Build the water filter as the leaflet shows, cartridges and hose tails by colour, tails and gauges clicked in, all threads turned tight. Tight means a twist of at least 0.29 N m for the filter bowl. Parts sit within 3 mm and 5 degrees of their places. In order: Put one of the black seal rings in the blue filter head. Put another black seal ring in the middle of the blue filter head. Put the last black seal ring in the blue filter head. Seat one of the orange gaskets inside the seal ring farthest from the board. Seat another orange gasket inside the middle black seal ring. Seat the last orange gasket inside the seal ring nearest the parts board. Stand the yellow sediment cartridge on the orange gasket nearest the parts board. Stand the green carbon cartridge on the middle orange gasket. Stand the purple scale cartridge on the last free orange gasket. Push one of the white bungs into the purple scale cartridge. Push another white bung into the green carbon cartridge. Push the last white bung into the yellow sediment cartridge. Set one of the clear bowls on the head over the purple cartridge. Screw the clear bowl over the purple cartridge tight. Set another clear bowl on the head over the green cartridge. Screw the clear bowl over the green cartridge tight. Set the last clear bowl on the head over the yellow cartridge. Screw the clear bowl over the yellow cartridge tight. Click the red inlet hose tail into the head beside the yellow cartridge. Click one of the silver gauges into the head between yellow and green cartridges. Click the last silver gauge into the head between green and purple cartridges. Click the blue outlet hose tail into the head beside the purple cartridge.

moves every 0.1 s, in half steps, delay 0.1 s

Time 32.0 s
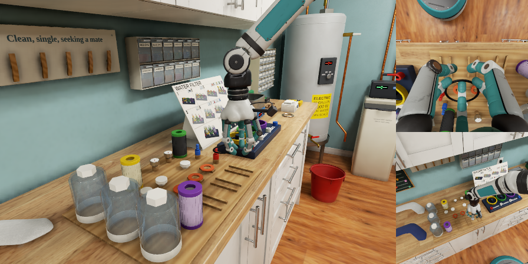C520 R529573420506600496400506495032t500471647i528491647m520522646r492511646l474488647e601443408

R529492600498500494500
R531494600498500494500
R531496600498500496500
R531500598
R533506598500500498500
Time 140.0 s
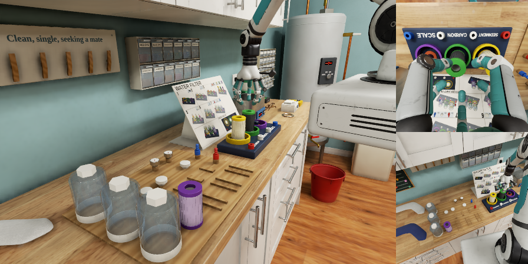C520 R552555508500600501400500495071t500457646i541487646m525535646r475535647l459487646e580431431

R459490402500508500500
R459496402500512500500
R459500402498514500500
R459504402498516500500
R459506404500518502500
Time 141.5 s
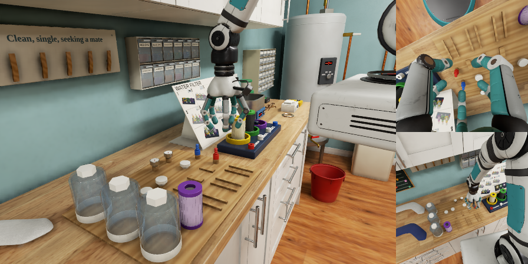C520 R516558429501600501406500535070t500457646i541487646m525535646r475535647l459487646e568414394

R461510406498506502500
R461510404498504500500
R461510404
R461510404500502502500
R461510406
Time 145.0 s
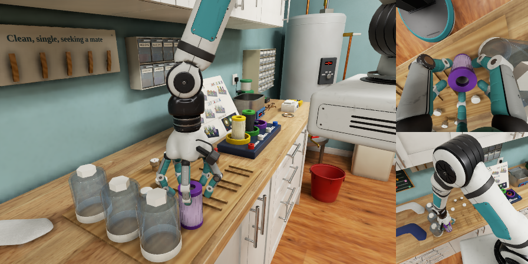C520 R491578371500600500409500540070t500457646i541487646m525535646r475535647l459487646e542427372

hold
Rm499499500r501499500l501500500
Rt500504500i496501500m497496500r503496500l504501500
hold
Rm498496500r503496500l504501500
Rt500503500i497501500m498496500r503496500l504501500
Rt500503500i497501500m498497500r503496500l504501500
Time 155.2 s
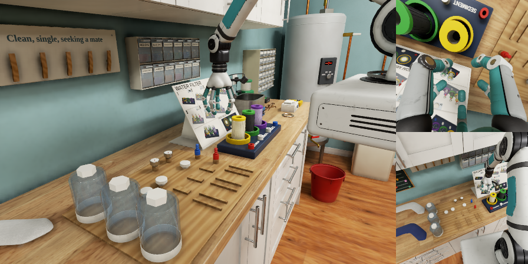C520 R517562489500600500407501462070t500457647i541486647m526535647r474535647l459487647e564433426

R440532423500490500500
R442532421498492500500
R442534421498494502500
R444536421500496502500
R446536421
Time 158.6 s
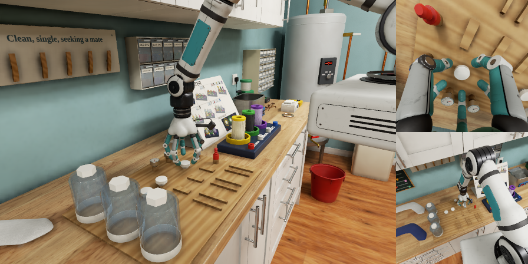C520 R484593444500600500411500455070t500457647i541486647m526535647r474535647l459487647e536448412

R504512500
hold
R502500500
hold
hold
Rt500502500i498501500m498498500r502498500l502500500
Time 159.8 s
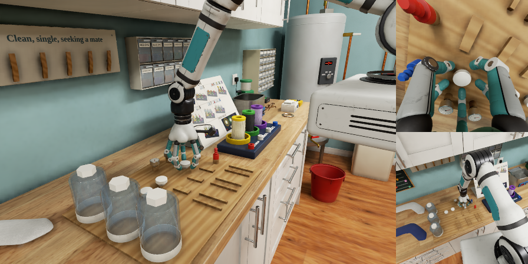C520 R484597444500600500411500455056t500464647i535489647m522530647r479529647l465489647e535451413

Rt500505500i495502500m497496500r504495500l506502500
Rt500505500i495502500m497496500r504495500l506502500
Rt500505500i495502500m497496500r504494499l506502500
Rt500505500i495501500m497496500r504494499l506502500
Rt500505500i495501500m497496500r503495500l506502500
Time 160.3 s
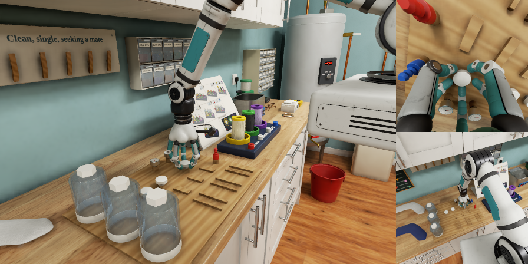C520 R484597444500600500411500455040t500472647i528491647m518524647r485521647l474491647e535451413

Rt500500499i495501500m497496500r500499500l506502500
Rt500499500i499500500m496495500l501500499
Rt500504498i495501497m497497498r504494497l506502497
Rt500510497i488504495m493491495r508488494l513504494
Rt500514494i483506491m490487491r512484490l519507490
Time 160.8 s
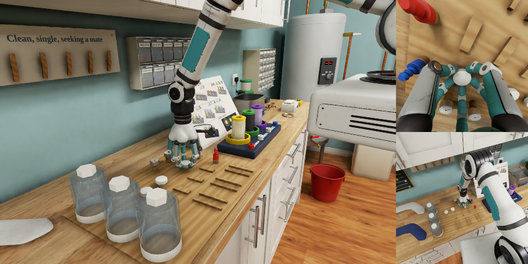C520 R484597444500600500411500455035t500473647i525492647m515520648r486520647l476492648e535451413

Rt500511495i486505493m492489493r509487492l515505492
R502496500t500510496r509487493
R502484500
R504468502
R512444509
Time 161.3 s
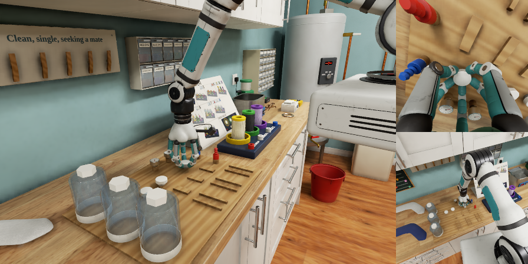C520 R484596444500600500411500455032t500475647i524492647m514520646r487519647l478493647e535450412

R521426519
R538422538
R553428555500502500500
R560438567500508500500
R564448572498512498500t500510495i487504494
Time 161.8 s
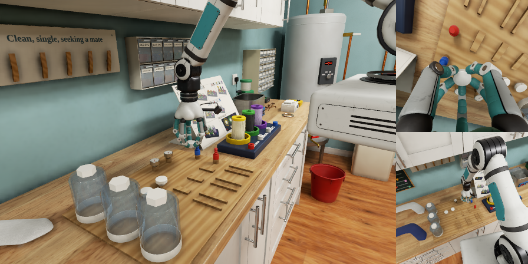C520 R491578452499600500411500455032t500475647i524492647m514520646r487519647l478493647e546438413

R566454576498514498500t500512494i485505493m491488493r510485491l516506492
R568458576500516500500t500511495m492489494r510486492
R570462576502518500500i487504494r509487492l515505493
R572464578502520500500
R572466578500520498500
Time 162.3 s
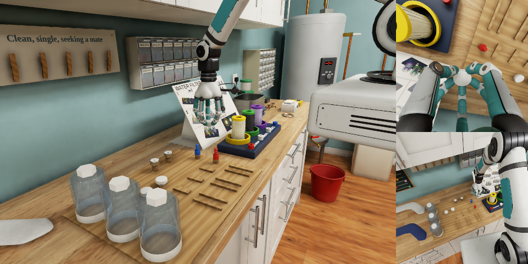C520 R509566472499600500405499468032t500475647i524492647m515520647r487519647l478493647e559431419

R572470578500520498500
R574476578500518500500m492490494
R574478580500516500500
R574482578500514500500
R574486578502512500500
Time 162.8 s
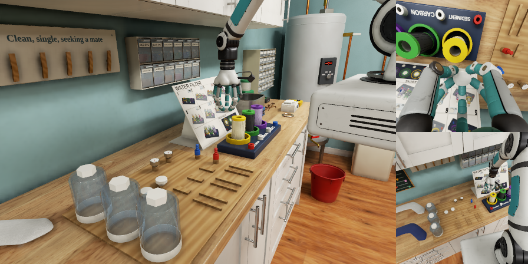C520 R529558494500600499401499486032t500475647i524492647m515520647r487519647l478493647e569431426

R576490578502510498500
R576494578500506498500
R576500578500504500500
R576506578
R574508576502502500500
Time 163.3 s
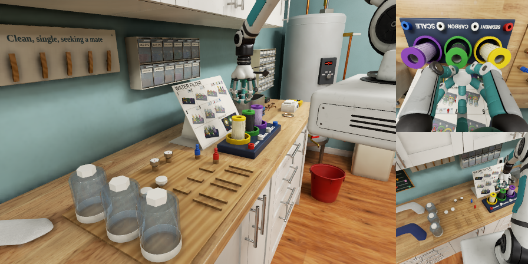C520 R549557516500600499400500494032t500475647i524492647m514520647r487519647l478493647e578437437

R570510572
R561512561
R549512549
R532506532t500511495i486505494m492489494r510485492
R521502517
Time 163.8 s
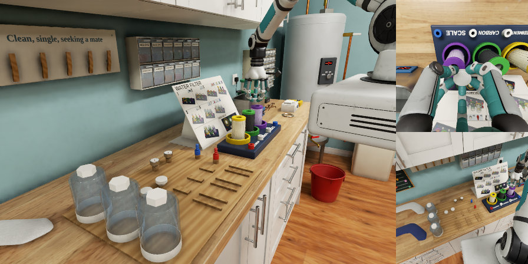C520 R567560535499600499400499494032t500475647i524492647m514520647r487519647l478493647e586448447

R510500507
Rr510485491
hold
hold
hold
hold
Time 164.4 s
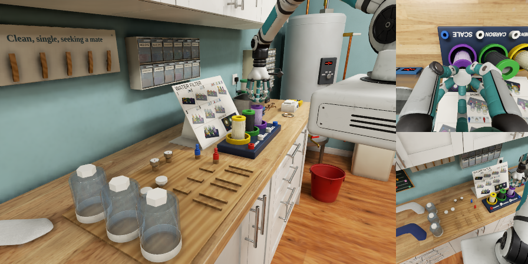C520 R570561537500600500400500494032t500475647i524493647m515520647r487519647l478493647e587451448

R498496496
hold
R498498496
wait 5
R500506498
R500514500
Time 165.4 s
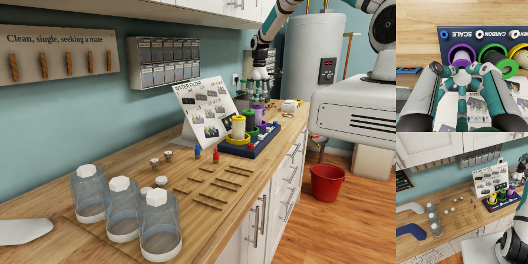C520 R569561537500600500400500494032t500475647i524493647m515520647r487519647l478493647e587450448

R500520500
R500520498
R500518496
R500512496
R500508496t500513494i486505493r511485490
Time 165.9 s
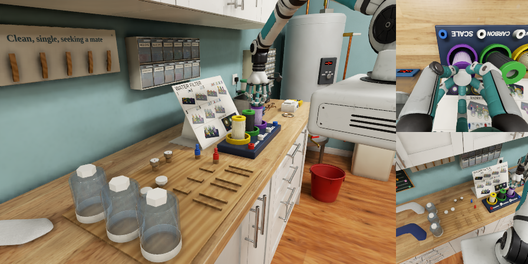C520 R569566537500600500400500494032t500475646i524493647m515520647r487519647l478493647e587453450

Rt500514493i484506492m490487492r512483489l517506491
Rt500515492i482507491m489486491r513482488l519506490
hold
Rt500511495i486505494m492489494r510486492l514505493
R500500496t500504498i495502498m497496498r503495497l505502498
R500496496t500499500i500499500m500501500r499500500l499500500
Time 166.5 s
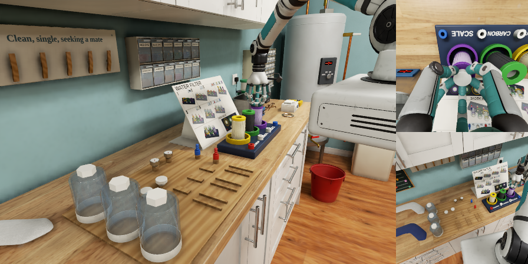C520 R569566538500600500400500494032t500476646i524493647m515520647r487519647l478493647e586454450

Ri501500500
Rt500499500i501500500m500501500r500500499
Rt500499500m501500500r500501500l500500499
R500496498t500497500i503499500m502502500r499502500l498499500
R500486498t500495499i505498499m503504499r496506499l493497499
R502478496t500496500r496505499
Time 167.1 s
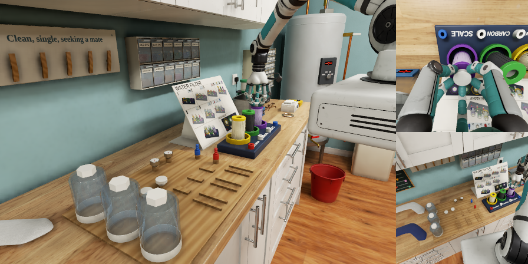C520 R569566537500600500400500494038t500473647i527492647m516522647r486521647l476492647e586453450

R502476494t500498500i502499500m501502500r497503500l496498500
R502480494l499500500
R500486498i499500500
R500494498
hold
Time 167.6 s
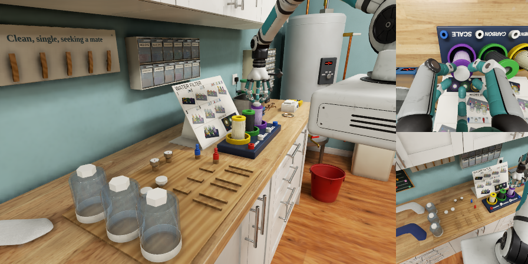C520 R569561537500600500400500494046t500469646i530490647m518525647r482526647l470490647e587451448

hold
R502496498t500501500i498500500m499498500r501498500l502500500
Rt500505500i495501500m497496500r503495500l505501500
Rt500508500i492502500m495493500r505492500l508502500
Rt500510500i490503500m494491500r507491500l510503500
R500500498t500505500i495502500m497496500r504495499l505502500
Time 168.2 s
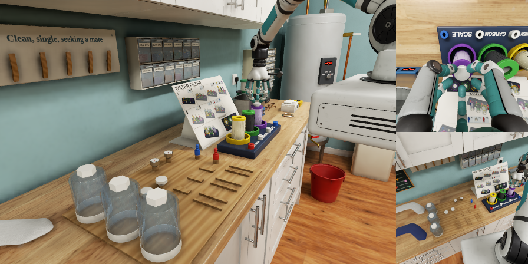C520 R569561537500600500400500494038t500473646i526491647m516522647r484522647l474491647e587451448

Rt500505500i495502500m497496500r503496499l505502500
R500500496t500503499i496502498m497496498r503495498l505502498
R500500496t500511494i484505491m489486490r510485491l516505491
R500502498t500502500i498501500m499499500r500499500l502501500
R500504498t500505498i493502497m496494497r504495497l507502497
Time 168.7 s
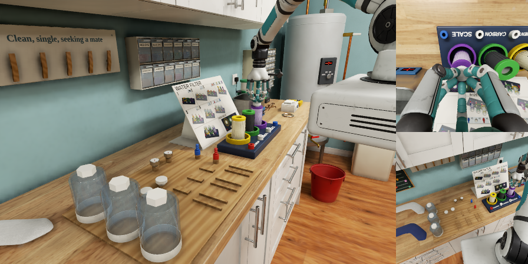C520 R569561537500600500400500494015t500483645i515495644m509512644r492511644l485495644e587451448

R500508498t500495503i506498504m504505504r496506504l494499504
R500514498t500499500i499500500m500499500r501500500l501501500
R500518498t500497503i505499503m503505503r497505503l495499503
R502524496t500497502r497504502l496499502
R500526496t500497503i505499503m503505503r496505503l495498503
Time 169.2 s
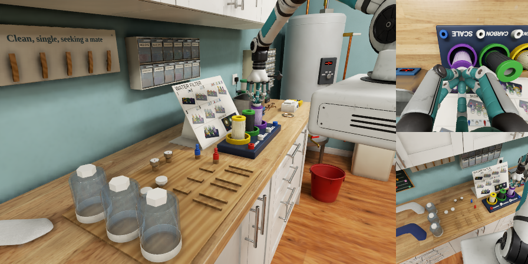C520 R569564537500600500400500494012t500484645i513495645m508511644r492511645l487496645e587452449

R500528494i505498503m503505503r496505503l495498503
R500528494t500495503i506498503m504506503r496505503l494498503
R500530494t500494503m504506503r496505503
Rt500493503i507497503r495505503l493497503
Rm504507503r495506503
Rt500492504i508497504m505507504l492497504
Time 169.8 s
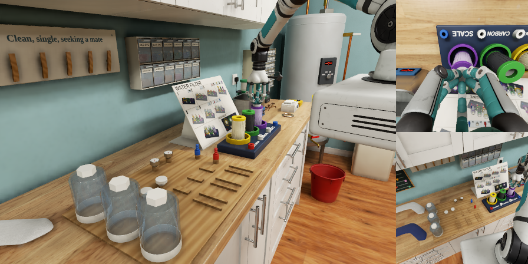C520 R569564537500600501400500494015t500485645i514495645m509512645r491513645l485495645e586453450

Rt500492504i508497504m505507504r495506504
Rt500492504i508497504m505507504r495506504l492498503
Rt500492504i508497504m504507504l492498503
R502532494t500492504i508498504m504507504r495505503
hold
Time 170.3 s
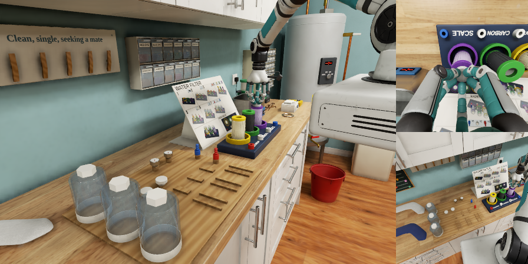C520 R569564538500600501400500494019t500483646i517494646m511514646r489515646l480493648e586453450

Rl503501499
R502526494t500488503i511497503m505509503r494507503l502501498
R502512494t500484503i515496503m508513503r494508501l499500498
R502494494t500479503i520494503m511517503r497505499l494498499
R502480494t500488500i523493503m513520503r497505498l491497500
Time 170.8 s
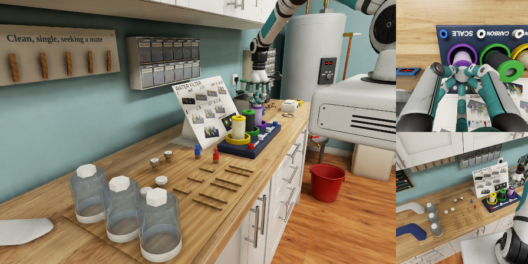C520 R569564538500600500400500494036t500471649i522493647m514518647r484522649l479493647e586453450

R500466492t500496498i520493500m508511500r497505498l490497500
R495446486t500501498i503499498m501501498
R483440475t500502499i494502498m498496498
R466454458i491503499m497495499l498499500
R451472441
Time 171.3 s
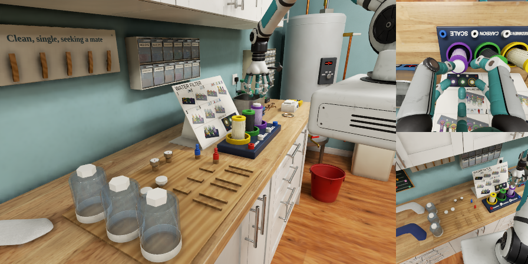C520 R566553534500600500400500495054t500465647i537488647m521530647r480527646l468490646e586445445

R440490427500502500500
R434502418
R432510416498504500500
R432514416498506500500
R432518416500506500500
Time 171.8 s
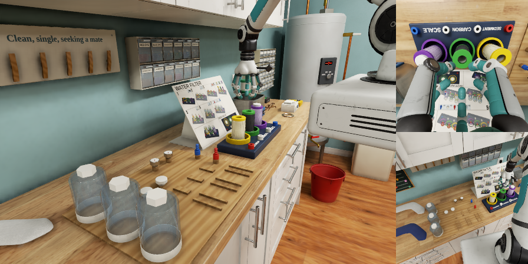C520 R549552513500600500400500497052t500466647i532490647m520527647r480527646l468489647e580434435

R432518418500504500500
R434520418500504500500
R434520418500506502500
R434522418498506502500
R434522420498506500500
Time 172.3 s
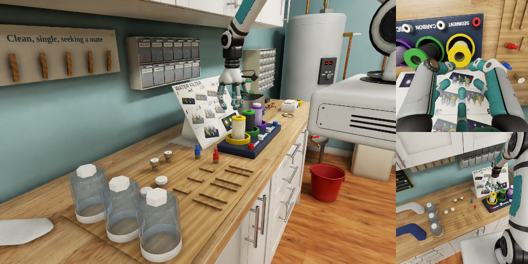C520 R530558491500600500400500502052t500466647i532490647m520527647r480527646l468489647e571429425

R434522420500506500500
R436522420500506502500
R436524418
R436524418500504502500
R436524420500504500500
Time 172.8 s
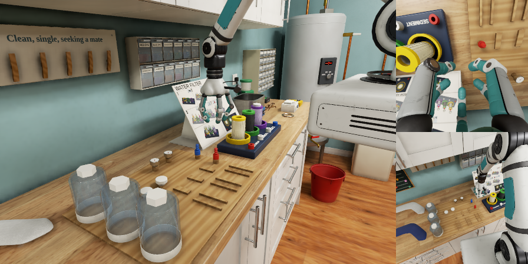C520 R511565469500600500400500507052t500466647i532490647m520527647r480527646l468489647e561429418

R434524420
R434526420498502502500
R436526420
R436524422
R436524420
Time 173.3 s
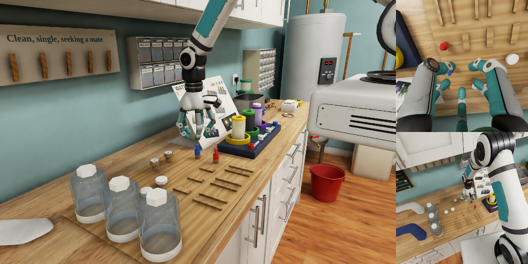C520 R492572447500600500400500510052t500466647i532490647m520527647r480527646l468489647e549432410

R436526420500502500500
R438526423
R438524425
R442522429
R453518439
